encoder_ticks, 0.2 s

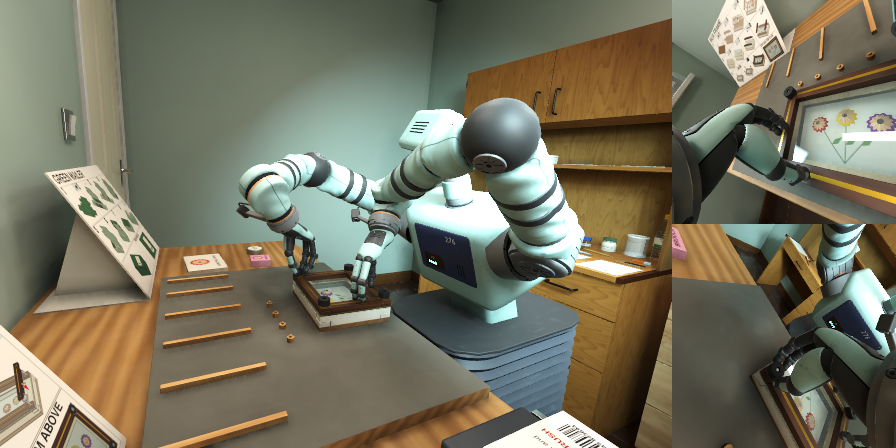R joints 132 34 -101 69 -94 143 -17, 519 -54 897, 0 0 -100, -94 -33 0, 14, tips 6 27 104, 21 54 105, 5 53 105. L joints 144 49 -95 131 -125 121 -74, 431 83 893, 1 0 -100, -75 -67 -1, 60, tips 13 -3 104, 21 -75 105, 5 -76 105. Torso joints 84. Base. Camera 749 594 1131, -43 -88 -19, -90 43 5
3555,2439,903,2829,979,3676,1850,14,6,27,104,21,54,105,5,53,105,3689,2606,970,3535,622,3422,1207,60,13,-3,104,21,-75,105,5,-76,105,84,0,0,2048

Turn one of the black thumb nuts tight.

3557,2438,901,2826,978,3677,1845,17,6,25,104,21,55,105,5,54,105,3677,2606,968,3538,619,3415,1216,45,13,-7,105,21,-76,105,5,-74,106,84,0,0,2048
